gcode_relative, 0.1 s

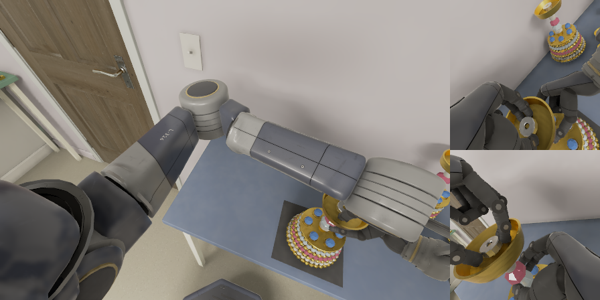R 369 -153 147, -24 88 -41, 97 26 0, 22, tips 16 28 123, 24 64 125, 6 67 124, -10 43 56, -22 42 51. L 364 -149 228, 0 0 -100, -96 29 0, 27, tips 15 -25 124, 23 -67 126, 6 -68 125, -10 -40 66, -21 -39 59. Base. Camera 105 25 628, 60 23 -76, 36 -93 0

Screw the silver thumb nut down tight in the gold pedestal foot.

T1 G91 G1 X0.0 Y0.0 Z0.0 A0.0 B0.0 C0.0 S7.0
T2 G91 G1 X0.0 Y0.0 Z0.0 A0.1 B0.0 C-7.0 S11.1
T2 M100 (index) 0.1 -1.0 -0.3
T2 M100 (middle) 0.0 -1.2 -0.3
